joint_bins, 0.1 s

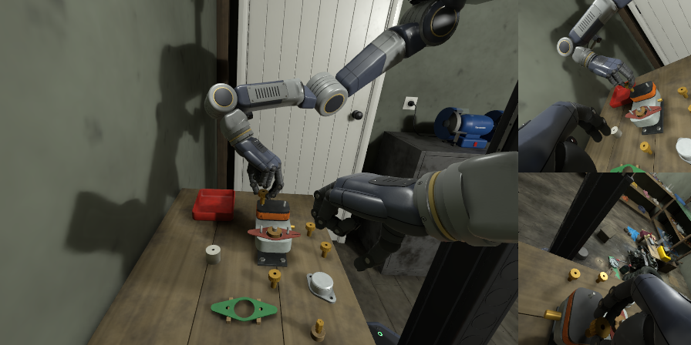R joints -5 55 -33 32 53 -109 -132, 485 -46 138, 0 0 -100, -92 39 0, 18, tips 15 31 124, 24 64 125, 7 64 125, -10 43 56, -22 41 51. L joints -82 -57 78 101 106 -58 -69, 397 246 222, 16 -27 -95, -47 82 -31, 55, tips 15 -12 124, 24 -82 125, 6 -82 126, -10 -40 66, -21 -39 60. Torso joints 780. Base. Camera 534 518 430, -6 -92 -39, -100 4 6

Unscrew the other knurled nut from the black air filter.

128 128 128 128 128 128 128 8 128 128 128 128 128 128 128 128 128 128 128 128 128 128 128 128 128 128 128 128 128 128 147 128 128 128 128 128 128 128 128 128 128 128 128 128 128 128 128 128 128 128
